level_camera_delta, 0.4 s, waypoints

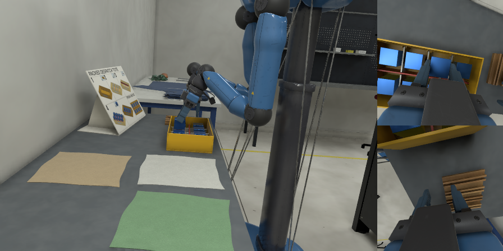R 36 331 1545, 0 100 0, -100 0 -1, 53. L -12 305 1320, -42 91 -1, -1 0 100, 48. Base. Camera 1193, 2 25 97, 100 -7 0

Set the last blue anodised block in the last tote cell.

R500500500 L500510500501500500490 B500500500
